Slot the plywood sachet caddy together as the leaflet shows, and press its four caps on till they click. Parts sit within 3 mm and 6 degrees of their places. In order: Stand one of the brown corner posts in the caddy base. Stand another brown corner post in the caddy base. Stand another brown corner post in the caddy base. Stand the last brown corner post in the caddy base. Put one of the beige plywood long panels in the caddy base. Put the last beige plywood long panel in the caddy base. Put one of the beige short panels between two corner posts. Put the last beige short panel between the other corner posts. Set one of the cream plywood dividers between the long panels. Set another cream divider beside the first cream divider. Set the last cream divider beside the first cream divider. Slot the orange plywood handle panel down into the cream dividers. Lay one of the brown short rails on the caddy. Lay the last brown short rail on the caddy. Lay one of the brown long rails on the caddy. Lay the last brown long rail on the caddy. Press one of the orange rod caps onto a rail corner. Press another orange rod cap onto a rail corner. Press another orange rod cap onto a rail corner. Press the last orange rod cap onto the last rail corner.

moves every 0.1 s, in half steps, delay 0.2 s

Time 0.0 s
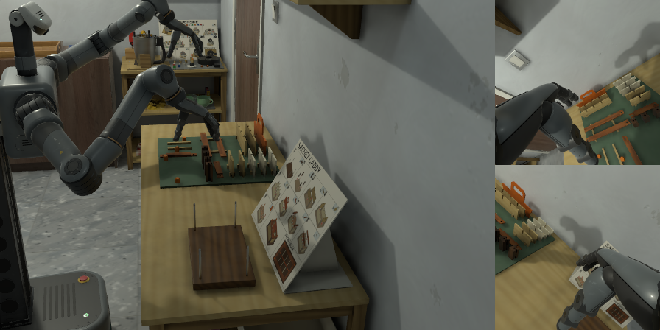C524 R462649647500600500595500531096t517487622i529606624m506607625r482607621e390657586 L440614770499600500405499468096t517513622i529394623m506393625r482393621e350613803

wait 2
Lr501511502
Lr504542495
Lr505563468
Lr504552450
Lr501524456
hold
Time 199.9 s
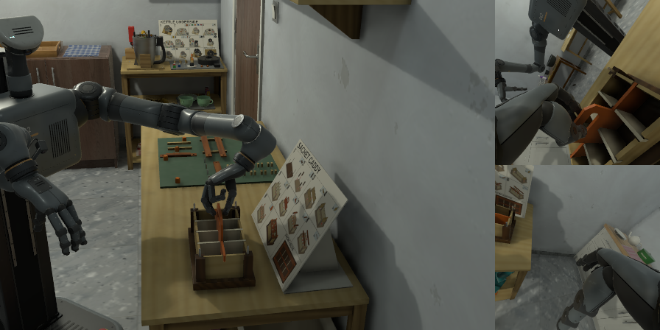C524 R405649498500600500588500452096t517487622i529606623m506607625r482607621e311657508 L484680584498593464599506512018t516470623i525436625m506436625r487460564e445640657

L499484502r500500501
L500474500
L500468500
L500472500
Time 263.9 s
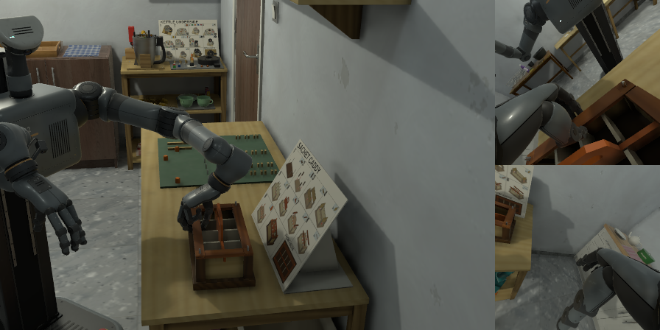C524 R405649498500600500588500452096t517487622i529606623m506607625r482607621e311657508 L468693583499600497599502515019t516472623i525436625m506436625r487458557e444642655

hold
Lt501494498i500503499m500504498
Lt500499500i500501500m500501500
Lt500501500i500499500m500499500
Lt500501500i500498500m500498500
Lt500502500i500497500m500497500
Lt500502500i500497500m500497500
Lt500504500i500495500m500494500r500501503
Lt500502500r500502506
Lm500497500r500502506
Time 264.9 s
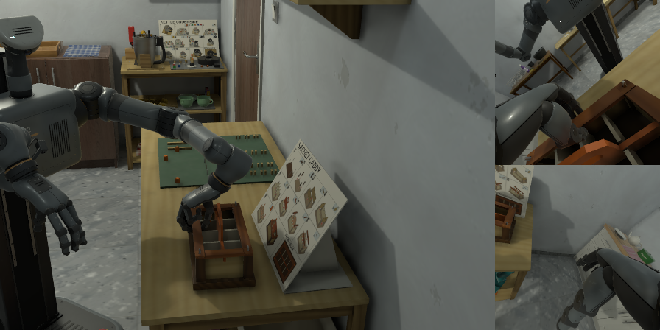C524 R405649498500600500588500452096t517487622i529606623m506607625r482607621e311657508 L468693583499600497599502515027t516475623i525432625m506433625r487458557e444642655

Lr500501506
hold
hold
L499490502r500500501
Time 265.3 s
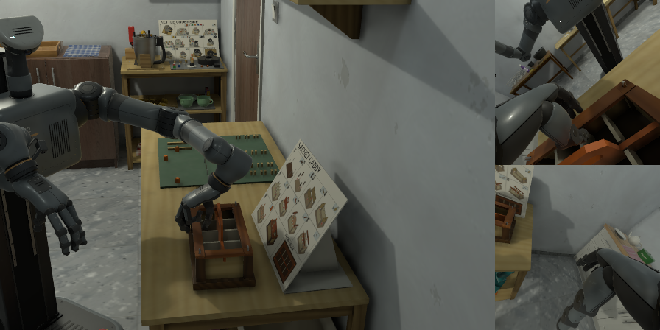C524 R405649498500600500588500452096t517487622i529606623m506607625r482607621e311657508 L468693583499600497599502515032t516477623i526429625m506429625r487460565e444642655

L499476502
L497458508500498500500
L493442521500496500500
L488440549500492500500
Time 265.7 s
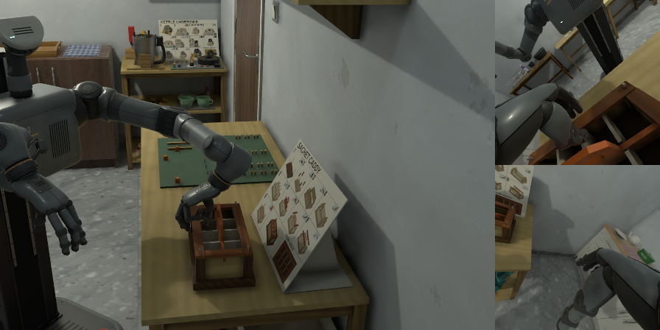C524 R405649498500600500588500452096t517487622i529606623m506607625r482607621e311657508 L468689583499600497599502515032t516477623i526429625m506429625r487460566e444641656

L481452582502484501500e512484609
L476468606502478501500e501492637
L472482615502474501500e489492640
L473492607502474501500
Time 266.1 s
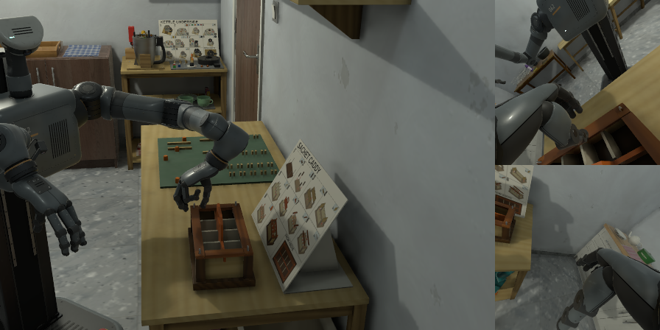C524 R405649497500600500588500452096t517487622i529606623m506607625r482607621e311657508 L465678596500600498597501524032t516477623i526429625m506429625r487460566e446638678

L475498593501476503500
L481498572501482503500
L487502551501488503500
L492502529501492503500
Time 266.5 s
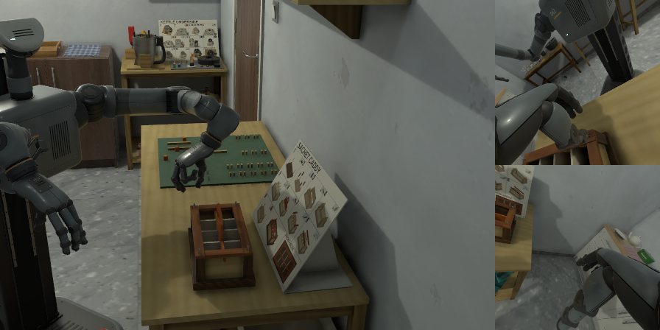C524 R405649498500600500588500452096t517487622i529606623m506607625r482607621e312658508 L460676618500600499591500541032t516477623i526429625m506429625r487460566e440635702

L498502512
L499500502500500500500
hold
hold
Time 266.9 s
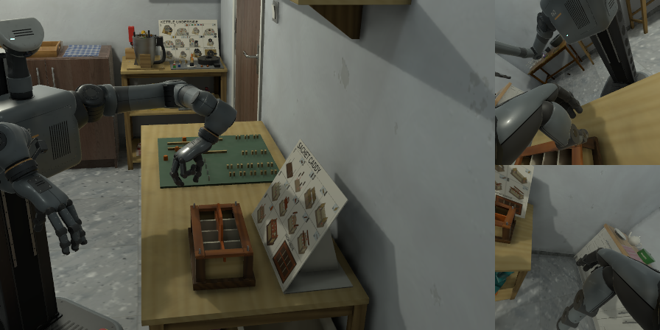C524 R405649498500600500588500452096t517487622i529606623m506607625r482607621e312658508 L458676623500600499589501545032t516477623i526429625m506429625r487460566e438634706

Le500512500
Le499536497
L500502500e501552490
Le500558487
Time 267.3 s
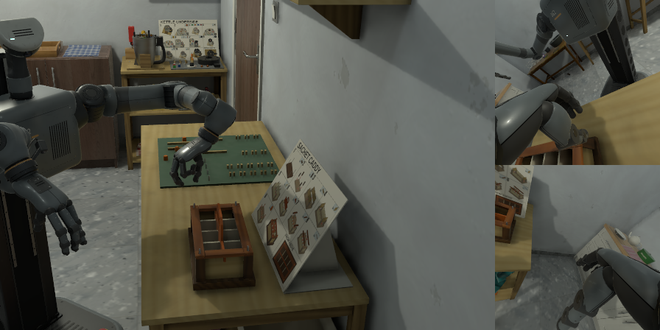C524 R404649498500600500588500452096t517487622i529606623m506607625r482607621e311657508 L458676623500600499589501545032t516477623i526429625m506429625r487460566e438638706

Le497568484
Le494568479
Le494564475
Le497542478
